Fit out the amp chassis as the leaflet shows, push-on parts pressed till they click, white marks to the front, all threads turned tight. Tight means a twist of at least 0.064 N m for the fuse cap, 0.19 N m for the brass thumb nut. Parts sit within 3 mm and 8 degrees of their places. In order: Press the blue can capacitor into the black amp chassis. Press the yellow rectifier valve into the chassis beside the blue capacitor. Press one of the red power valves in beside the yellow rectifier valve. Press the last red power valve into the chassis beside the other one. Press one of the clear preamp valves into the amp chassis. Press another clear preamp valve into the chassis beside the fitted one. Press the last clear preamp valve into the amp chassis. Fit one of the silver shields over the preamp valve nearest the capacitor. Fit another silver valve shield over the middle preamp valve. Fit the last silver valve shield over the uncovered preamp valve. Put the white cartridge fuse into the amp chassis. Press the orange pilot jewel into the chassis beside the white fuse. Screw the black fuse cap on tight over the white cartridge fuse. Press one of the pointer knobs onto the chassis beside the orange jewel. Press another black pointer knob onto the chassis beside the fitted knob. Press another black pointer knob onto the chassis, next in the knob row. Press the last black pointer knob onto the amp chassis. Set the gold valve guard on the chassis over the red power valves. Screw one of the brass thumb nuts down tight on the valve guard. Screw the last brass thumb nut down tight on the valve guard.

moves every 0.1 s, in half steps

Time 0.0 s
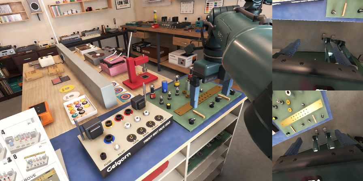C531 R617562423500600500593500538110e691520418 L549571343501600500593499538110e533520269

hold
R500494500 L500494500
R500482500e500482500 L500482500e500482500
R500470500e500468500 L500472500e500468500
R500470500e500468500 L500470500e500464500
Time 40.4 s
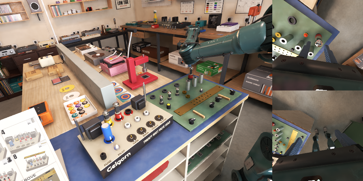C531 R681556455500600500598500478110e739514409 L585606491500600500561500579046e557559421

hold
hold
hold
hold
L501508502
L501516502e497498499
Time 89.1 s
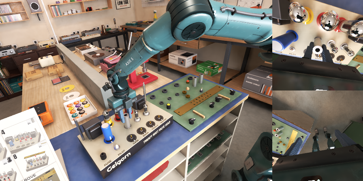C531 R681556455500600500598500478110e739514409 L477611374500600500577500564028e527510341

L498530501
L496504502
L498502501
hold
hold
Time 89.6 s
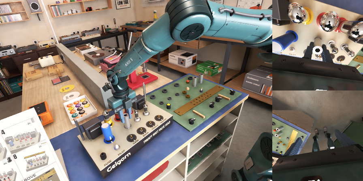C531 R681556455500600500598500479110e739515409 L477611374500600500577500564028e527510341

hold
hold
L500500500
L500498500
L500496500
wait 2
L500498500500500500510
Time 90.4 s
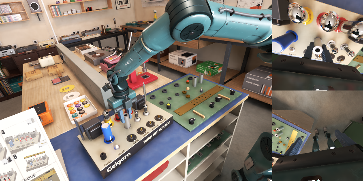C531 R681556455500600500598500478110e739514409 L477611374500600500577500564028e527510341

L500500500500500500507
hold
L500502500
hold
hold
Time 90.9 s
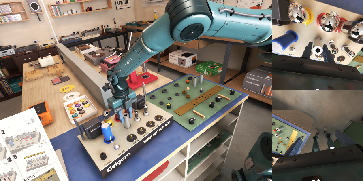C531 R681556455500600500598500478110e739514409 L477611374500600500577500564035e527510341

hold
hold
L500478500
L501454502
L505424502
L514410512500502500507
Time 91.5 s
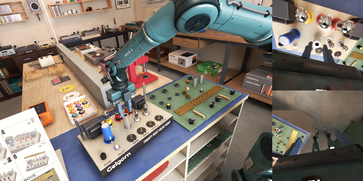C531 R681556455500600500598500478110e739514409 L478600374500600500577500564035e529505339

L536424535500504500500
L561452557500508500500
L574478573500510500500
L578494578500512500500
L578506578500514500500
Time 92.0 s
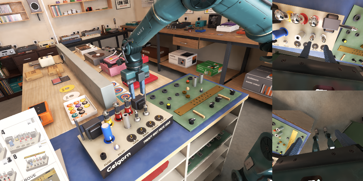C531 R681556455500600500598500478110e739514409 L492591389500600499581501558042e534495340

L578510578502514499500e497484538
L578514578502514499500e493490544
L577516576500516500500e491500545
L578518578500518500500
L577518576500516500500
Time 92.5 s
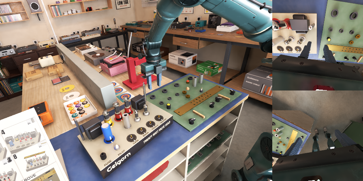C531 R681556455500600500598500478110e739515409 L515595411499600500589501545042e532493352

L579518575502516499500
L579520575502518499500
L579522573500518500500
L579524573500518500500
L580524573500518500500
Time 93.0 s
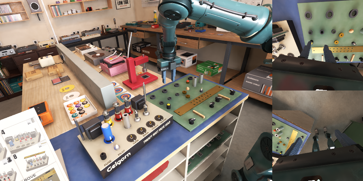C531 R681556455500600500598500478110e739515409 L536600430499600500595501530042e527502366

L580522573502516499500
L581522570502516499500
L581524568500516500500
L581524568500514500500
L583524567500514500500
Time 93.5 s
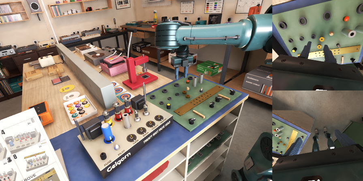C531 R681556455500600500598500479110e739515409 L558606449500600500599501516042e524528382

L585524564502512499500e532626567
L586524561502512499500e547606569
L588524559500510500500e555590570
L583526552500508500500
L565522540
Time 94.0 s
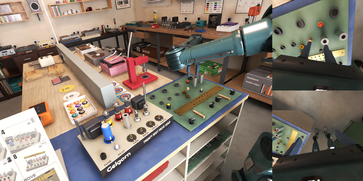C531 R681556455500600500598500478110e739514409 L580612464500600500600500507042e536556400

L542518523500502500500
L522510510
hold
hold
hold
L499510498501500497500
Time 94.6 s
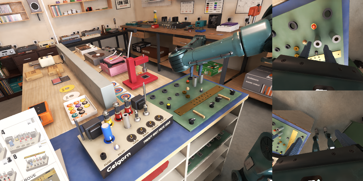C531 R681556455500600500598500478110e739514409 L584614466500600500600500506042e541560404

L497522499
L498532501499500498500
L501536502
L500532500
L499526498
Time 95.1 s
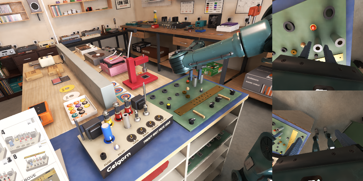C531 R681556455500600500598500478110e739514409 L584622466501600500600499506042e541562403

L500514500
hold
hold
L500500500500500500474
hold
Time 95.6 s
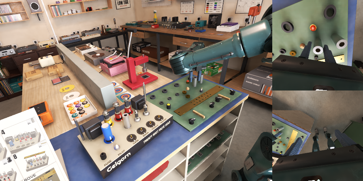C531 R681556455500600500598500478110e739514409 L584624466501600500600499506036e542563403

hold
hold
hold
hold
L500488500
L502474499
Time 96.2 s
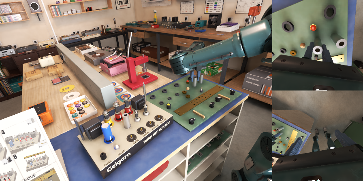C531 R681556455500600500598500478110e739514409 L584622466501600500600499506027e542563403

L502454499
L496442495
L468446475500496500500
L439458448500494500500
L424468432500492500500
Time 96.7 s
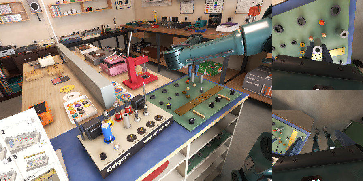C531 R681556455500600500598500479110e739514409 L575610459501600501600499509027e534554398

L420472429500488500500
L421474431500486500500
L421474431498486501500
L421474431498484501500e489352437
L419476430500482500500e504364438
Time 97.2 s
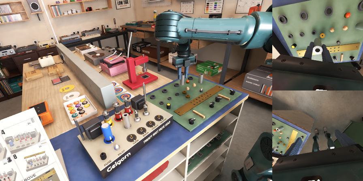C531 R681556455500600500598500478110e739515409 L554603440500600500597500523027e524521380

L416476429500482500500
L419476430499482498500
L419478430497480499500
L418476428498480501500
L419478430500480500500
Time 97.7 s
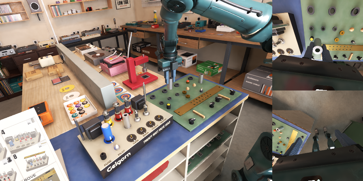C531 R681556455500600500598500478110e739514409 L533597422501600500592499539027e529497363

L418478428500480500500
L418480428498480501500
L418482428498482501500
L418482428500484500500
L418484428500484500500
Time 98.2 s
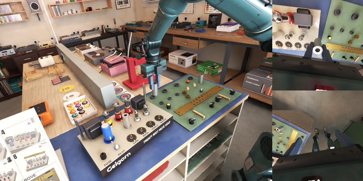C531 R681556455500600500598500478110e739514409 L511592403501600501584499554027e534491349

L418486428498484501500
L418490428498486501500
L421500431500488500500
L427508435500490500500
L446518453
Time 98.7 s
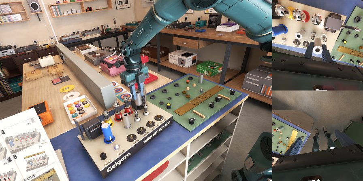C531 R681556455500600500598500478110e739514409 L491592385501600500577499563027e534494340

L469524474499498503500
L487518490
L497508497
hold
hold
hold
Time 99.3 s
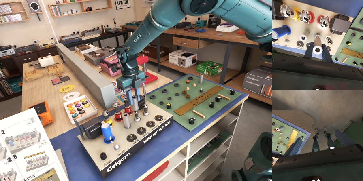C531 R681556455500600500598500478110e739514409 L488595383500600500577500564027e533497339

L501510502499498498500
L501524502
L501544502
L500556500
L501550502
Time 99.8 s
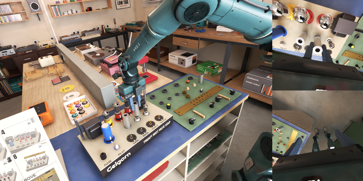C531 R681556455500600500598500479110e739514409 L488605383501600500577499564027e530501342

L500534500
L499518498
L500512500
L500510500
L500508500
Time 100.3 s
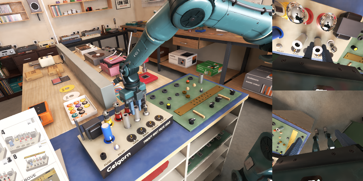C531 R681556455500600500598500478110e739514409 L488609383501600500577499564027e529504344

L500506500
hold
hold
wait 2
L500504500
L500508500
